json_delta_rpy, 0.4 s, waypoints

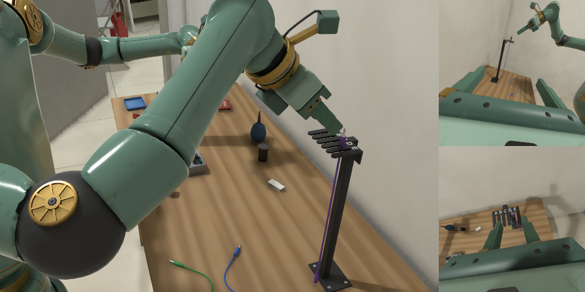R 639 -59 413, 65 25 -72, 33 -94 -2, 40. L 482 343 333, 40 -91 -7, -91 -41 4, 110. Base. Camera 479 -590 693, 0 85 -53, 100 0 0

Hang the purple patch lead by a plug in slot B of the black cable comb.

{"right": {"position": {"x": 3.5, "y": 2.6, "z": 2.1}, "rotation": {"roll": -1.5, "pitch": 0.5, "yaw": -1.7}}, "left": {"position": {"x": -0.2, "y": -0.7, "z": 0.2}}, "base": {"forward": 0.3, "left": -0.2, "turn_left": 0.0}}
